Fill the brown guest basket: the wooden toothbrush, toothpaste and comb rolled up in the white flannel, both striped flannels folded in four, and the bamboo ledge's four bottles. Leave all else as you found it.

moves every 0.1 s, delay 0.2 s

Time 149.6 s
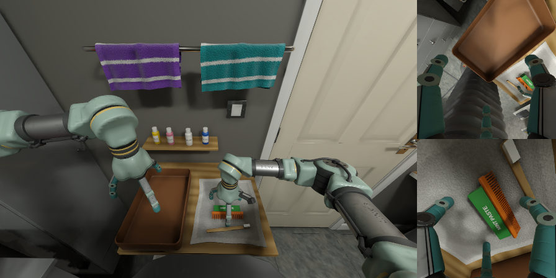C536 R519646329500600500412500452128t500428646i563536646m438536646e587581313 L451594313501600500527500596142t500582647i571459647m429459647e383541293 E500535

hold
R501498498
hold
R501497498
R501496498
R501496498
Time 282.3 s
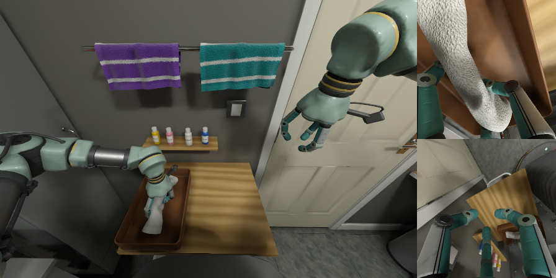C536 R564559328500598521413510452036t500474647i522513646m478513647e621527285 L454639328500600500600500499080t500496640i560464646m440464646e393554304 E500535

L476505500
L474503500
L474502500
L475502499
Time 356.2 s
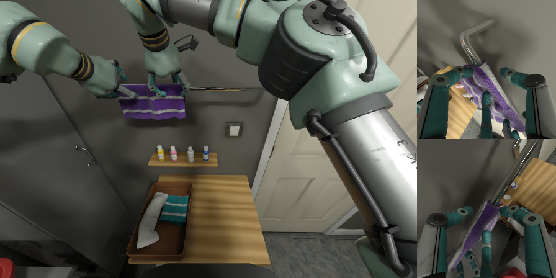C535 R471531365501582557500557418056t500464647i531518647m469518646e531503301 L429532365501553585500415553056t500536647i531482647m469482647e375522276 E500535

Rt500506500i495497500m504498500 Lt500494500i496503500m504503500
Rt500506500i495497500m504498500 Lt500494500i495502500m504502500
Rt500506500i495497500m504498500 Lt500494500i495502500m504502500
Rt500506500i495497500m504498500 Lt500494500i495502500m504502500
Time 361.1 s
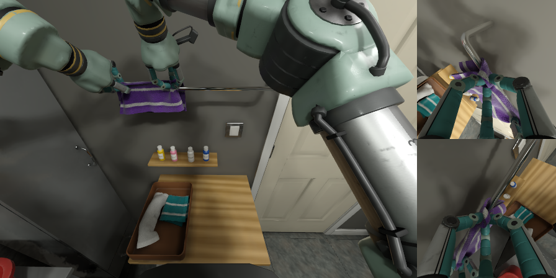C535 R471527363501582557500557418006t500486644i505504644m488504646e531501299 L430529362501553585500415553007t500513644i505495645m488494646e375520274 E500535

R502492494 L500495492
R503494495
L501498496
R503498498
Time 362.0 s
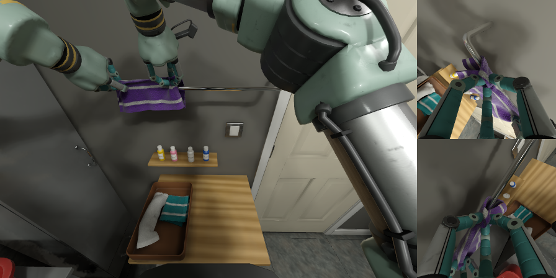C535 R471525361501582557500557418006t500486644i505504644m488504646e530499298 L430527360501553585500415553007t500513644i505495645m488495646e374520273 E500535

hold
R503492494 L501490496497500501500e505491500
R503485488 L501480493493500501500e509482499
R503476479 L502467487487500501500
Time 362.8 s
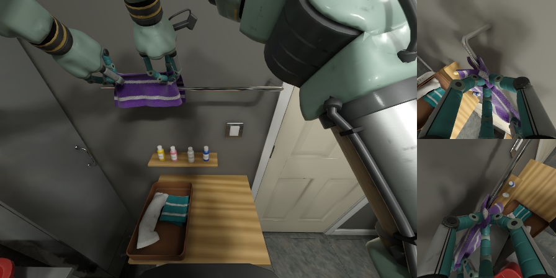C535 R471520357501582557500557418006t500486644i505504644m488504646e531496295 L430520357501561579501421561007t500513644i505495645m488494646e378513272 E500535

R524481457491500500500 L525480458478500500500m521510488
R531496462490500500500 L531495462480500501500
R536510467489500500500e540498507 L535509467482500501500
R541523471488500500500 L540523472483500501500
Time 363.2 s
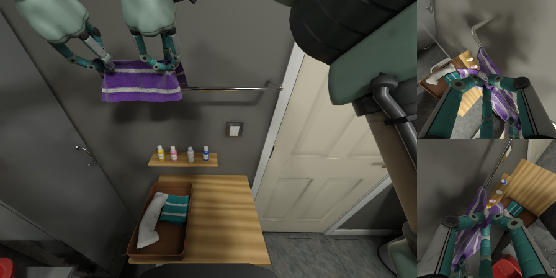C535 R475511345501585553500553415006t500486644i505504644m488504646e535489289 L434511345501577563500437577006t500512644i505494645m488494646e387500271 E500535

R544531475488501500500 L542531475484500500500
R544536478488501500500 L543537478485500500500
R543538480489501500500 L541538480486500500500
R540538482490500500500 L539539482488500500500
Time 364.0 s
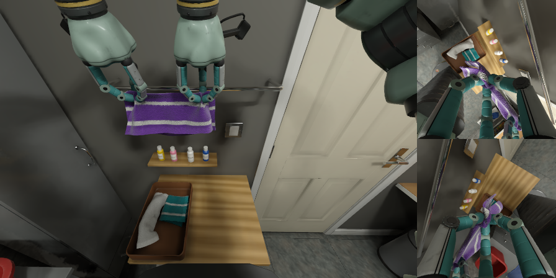C535 R497528330501594534499534406006t500486644i505504644m488504646e562494297 L456527330500593536501464593006t500512644i506494645m488494646e398497280 E500535

R537543490493500500500 L536545490493500500500
R536545490493500500500 L535546490493500500500
R535546491494500500500 L534547491493500500500
R533547491494500500500 L533547491493500500500
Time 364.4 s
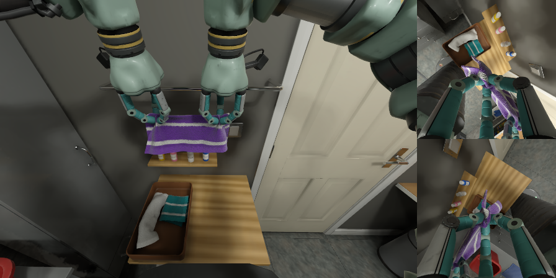C535 R508541327501596527499527404006t500487644i505504644m488504646e575503302 L467540327500596529501471596006t500512644i506494645m488494646e403500288 E500535

R532547491494500500500e533540510 L531548491493500500500
R530547491493500500500 L529549491493500500500i484512488
R528548491493500500500 L528550491493500499500
R526548491493500500500 L526550491492500499500
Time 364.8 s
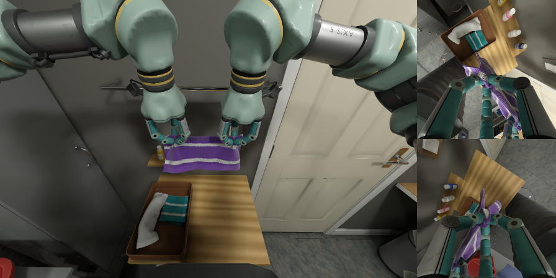C535 R517554324500598521499521402006t500487644i505504644m488504646e586513304 L476553325500597522501478597006t500512643i506494645m488494646e410506297 E500535

R524549491494500500500 L524550490493500499500m521511487
R522549491495500500500 L522550489494500500500
R521549490496500499500 L520551488495500500500
R520549489496500499500 L519551488496500500500
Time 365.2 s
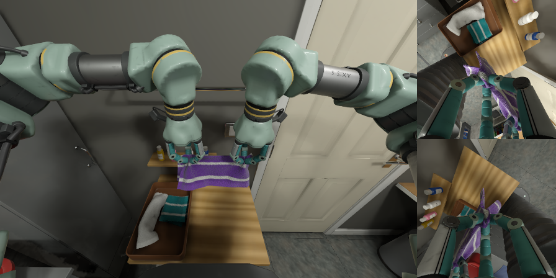C535 R525569322500599514499514401006t500487644i505505644m488504646e594525306 L485568323500599515500485599006t500512643i506494645m488494646e416515306 E500535

R519550489 L518551488496500500500
R518550489497500500500 L517551488
R517551489497500500500 L516552488497500500500
R516551489497500500500 L515553488497500499500
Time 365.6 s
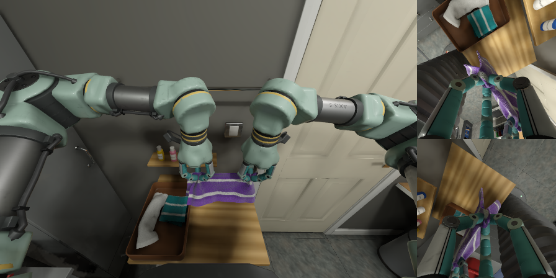C535 R533586319501600509499509400006t500487644i505505645m488504646e601536306 L492585319500600509500491600006t500512643i506494645m488494646e422525312 E500535

R515552489497500500500 L514554488
R514553489497500500500 L513554487497500499500
R513553489 L513554487497500500500
R513554488497500500500 L512554487497500500500
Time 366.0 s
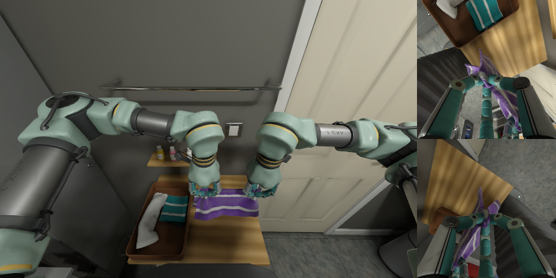C535 R538602316500600506500506400006t500487644i505505645m488504646e607547304 L497601316500600506500494600006t500512643i506494645m488494646e427536317 E500535

R512553489 L511555487
R510552489497500500500 L508553488498500500500
R508548490 L507549488498500500500
R505540492 L504540490498500500500
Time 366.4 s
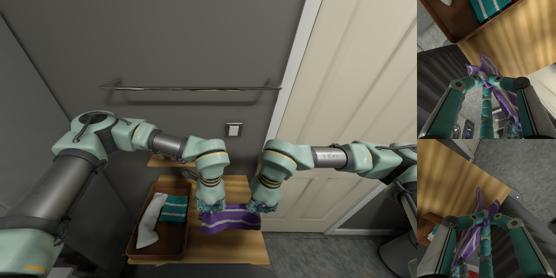C535 R542618312500600503499503400006t500487644i505505645m488504646e611558302 L501618313500600503500497600006t500512643i506494645m488494646e433548320 E500535

R503531494499500499500 L502531492498500499500
R502519496 L500520494
hold
hold
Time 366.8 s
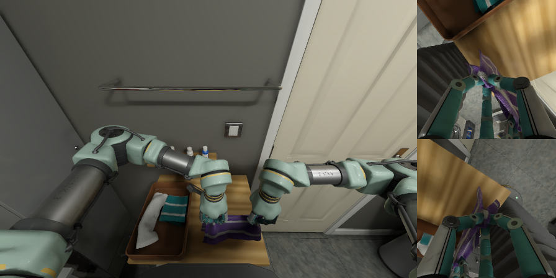C535 R544632310500600501499501400006t500487644i505505645m488504646e613567299 L503631310499600501501499600006t500512643i506494645m488494646e436558321 E500535

L498501498500500500500
hold
hold
hold
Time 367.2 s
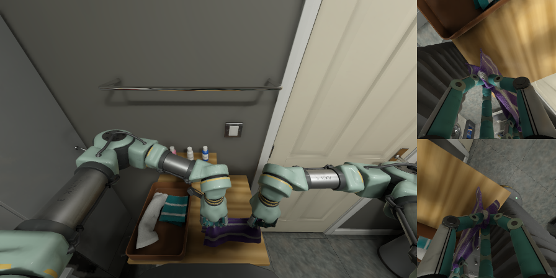C535 R545635309500600500499500400006t500487644i505505645m488504646e613568299 L503634310500600500501500600006t500512643i506494645m488494646e436560321 E500535

L498499499
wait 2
R499503500 L498504498
R498509501 L498510499
R498517502 L497518499
R497523503 L497525501
R498527504 L497528502
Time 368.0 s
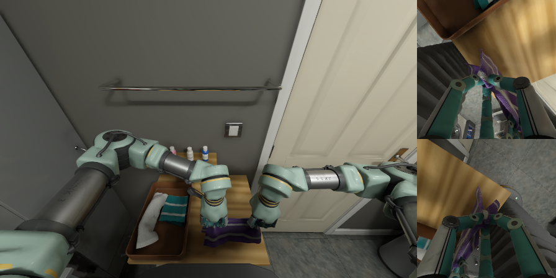C535 R545636309500600500499500400006t500487644i505505645m488504646e613569299 L503635310500600500501500600006t500512643i506494645m488494646e436561321 E500535

R498528505 L497530503
R498527507 L498529505
R499526510 L498528507
R499525513 L498526511
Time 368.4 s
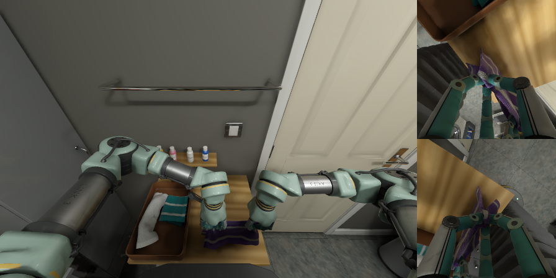C535 R544643310500600500499500400006t500487644i505505645m488504646e612574299 L503643311500600500501500600006t500512643i506494645m488494646e436566321 E500535

R500525518 L498525515
R500524521 L498524519
R500522523 L498523521
R500521524 L498522522
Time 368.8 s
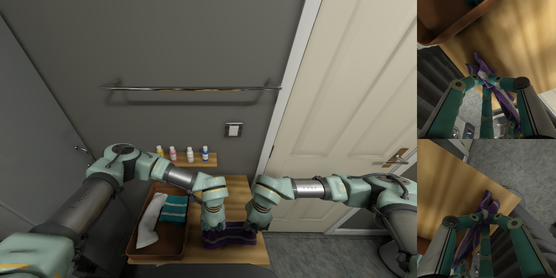C535 R544651313500600500499500400006t500487644i505505645m488504646e610578299 L503651314500600500501500600006t500512643i506494645m488494646e436572320 E500535

R500520524 L499521523
R500519525 L499520523
R500518526 L499519523
R499517526 L499517524
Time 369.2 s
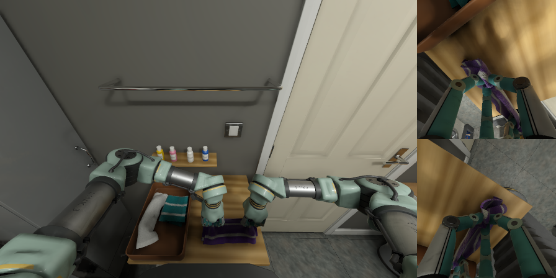C535 R544658320500600500499500400006t500487644i505505645m488504646e608582299 L503658321500600500501500600006t500512643i506494645m488494646e437576319 E500535

R500516527 L498516525
R500514528 L498515526
R500513529 L498515527
R500512530 L499513528
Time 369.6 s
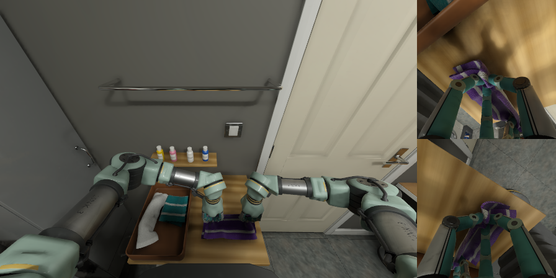C535 R544664328500600500499500400006t500487644i505505645m488504646e605584301 L503664328500600500501500600006t500512643i506494645m488494646e439579318 E500535

R500511530 L499511528
R500508529 L499509527
R500506527 L499507524
R500503523 L498504521
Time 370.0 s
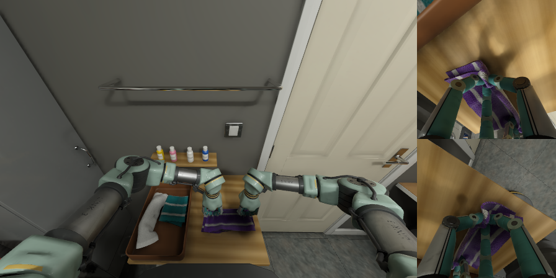C535 R544668335500600500500500400006t500487644i505505645m488504646e601586303 L503668336500600500501500600006t500512643i506494645m488494646e441581318 E500535

R500502518 L499502516
R499500512 L498501510
hold
L498500501
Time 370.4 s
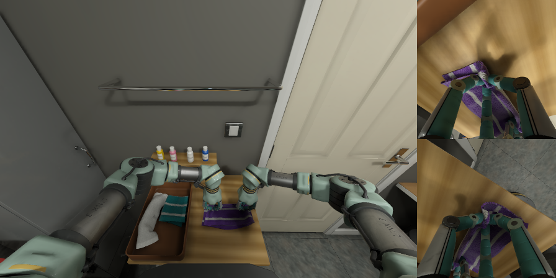C535 R544671343500600500499500400006t500487644i505505645m488504646e598587304 L503671344500600500501500600006t500512643i506494645m488494646e444583317 E500535

hold
hold
R500498499
Rm520491488 Li484511488m520510487
Rt500503498i493495494m512496493 Lt500498498i493506493m512506492
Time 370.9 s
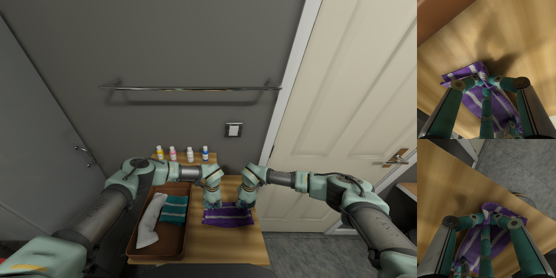C535 R544671345501600500500500400006t500487644i505505645m488504646e596587305 L503671345500600500501500600006t500512643i506494645m488494646e445583317 E500535

R500499499t500490501i511504500m496505499 Lt500511502i510496499m495496498
Rt500481503i522511502m484512501 Lt500521503i522489501m484490500
Rt500480502i524513502m481513501 Lt500521503i523488502m482488501
Ri517510502 L499498499
Rt500495500i507504500m493504500 Lt500504501i507496501
Ri502501500m499501500 Lm498499500
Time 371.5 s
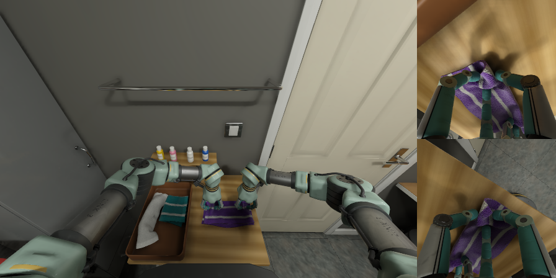C535 R545671345501600500499500400039t500470646i522513646m477513646e597587305 L503671345500600500501500600039t500530646i522487646m477487646e445583317 E500535

Rt500501500 Lt500499500
R499498499
L499499499
R499498500t500503499i496498499m504498499 L499499500
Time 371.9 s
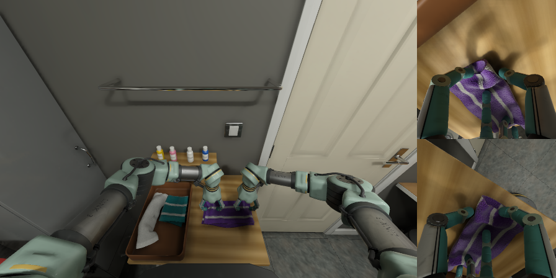C535 R544671345501600500499500400052t500465646i529517646m470517646e597587305 L503671345500600500501500600053t500534647i530483647m470483646e445583317 E500535

Rt500507499i491495498m509495498 L498499500
R500498500t500509498i488493496m512493496
R500498500t500506499i492495498m508495498
Rm503498500 L498498500
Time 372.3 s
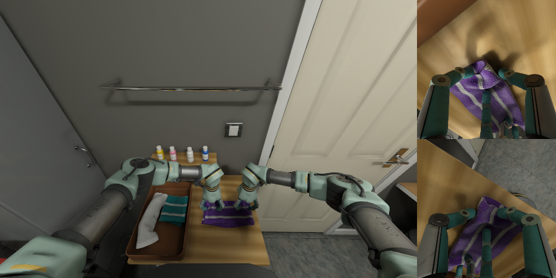C535 R544671346501600500499500400041t500470645i524514645m476514645e597587305 L503671346500600500501500600052t500534647i530483647m470483646e445583317 E500535

R500499500t500492502i510506503m490506503
hold
Rm491505502 L498499500
R499498500
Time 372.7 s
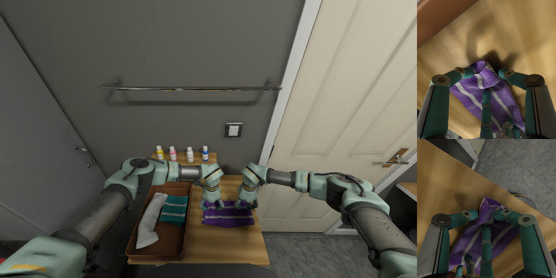C535 R545671346501600500499500400039t500470646i523513645m477513645e597587305 L503671346500600500501500600052t500534647i530483647m470483646e445583317 E500535

hold
hold
hold
hold
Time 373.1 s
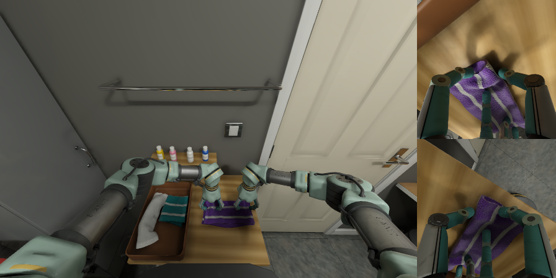C535 R545671346501600500499500400051t500466647i529517646m471517646e596587305 L502671346500600500501500600052t500534647i530483647m470483646e445583317 E500535

L499498499
L498498499
R498498499 L497498500
R497498499
hold
L498498499
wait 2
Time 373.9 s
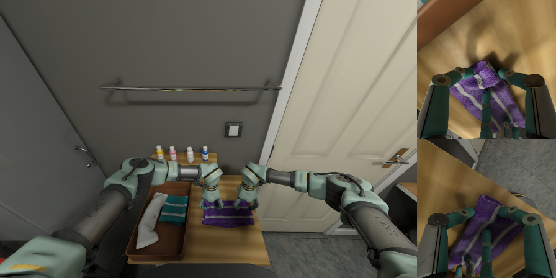C535 R544670346501600500500500400051t500466647i529517646m471517647e596587305 L502671346500600500501500600052t500534647i530483647m470483646e444583317 E500535

hold
R500494498 L499493498501498500500t500493500i494504500m505503500
R500488498 L499487497501495500500t500488500i489506500m510506500
R502480498 L499479497501492500500t500488500i489506500m510506500
R504474497 L500474496501488500500t500488500i489507500m510506500
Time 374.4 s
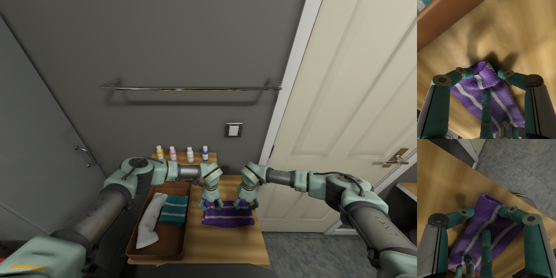C535 R544670346501600500500500400051t500466647i529517646m471517647e596587305 L502670346500600500500500600046t500530647i527484647m472484646e444583317 E500535

R506470497500501500500 L501475496502485499500t500495500i495503500m509505500
R508469496 L502479495502481499500t500495500i495503500m504502500
R512470495500503500500 L504483495502479499500t500499500i498501499m502501500
R517471494501504500500 L506486494502477499500t500493497i491505495m507504496
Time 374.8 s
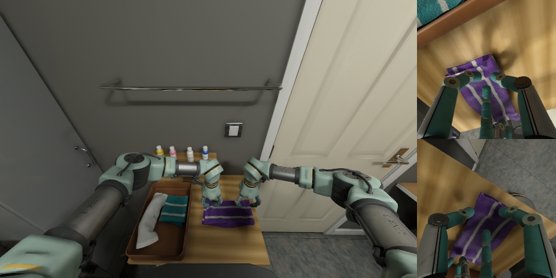C535 R546663346501600501499501400051t500466647i529517646m471517647e599583305 L502664346500600502488498599021t500518647i516491647m484491647e442579318 E500535

R523472492502506500500 L509488494502476499500t500498500i498501500m502501500
R529473491502506500500 L512490494502476499500t500495498i493504497m507504497
R535474489502506500500 L514491494502475499500t500491496i489507494m511506494
R539474488502506500500 L515493494502475499500t500502501i502499501m499499501
